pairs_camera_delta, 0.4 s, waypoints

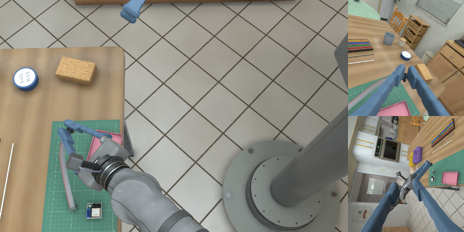R -84 -209 760, -50 86 -12, -24 -1 97, 30. L -234 31 845, -67 -48 57, 62 -79 6, 5. Camera 1808, 1 -40 -92

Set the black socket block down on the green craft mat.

R: position x=-33 y=+103 z=-3 rotation rx=-21.6 ry=+19.6 rz=-0.5 | L: position x=+31 y=+6 z=-71 rotation rx=+17.6 ry=-5.7 rz=+19.6 grip=-5
